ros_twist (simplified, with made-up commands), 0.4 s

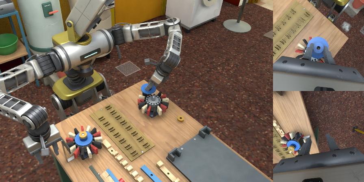R 439 -420 187, 0 0 -100, -6 -100 0, 50. L 370 159 155, -41 -19 -89, -42 91 0, 33. Base. Camera 1052 -566 1010, -54 51 -67, 67 74 2

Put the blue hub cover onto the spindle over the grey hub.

right_twist: {linear: {x: 0.000, y: 0.000, z: 0.000}, angular: {x: 0.00, y: 0.00, z: 0.00}}
right_gripper: {position: 0.050}
left_twist: {linear: {x: 0.077, y: 0.010, z: -0.022}, angular: {x: 0.00, y: -0.01, z: 0.89}}
left_gripper: {position: 0.024}
cmd_vel: {linear: {x: 0.000, y: 0.000}, angular: {z: 0.000}}
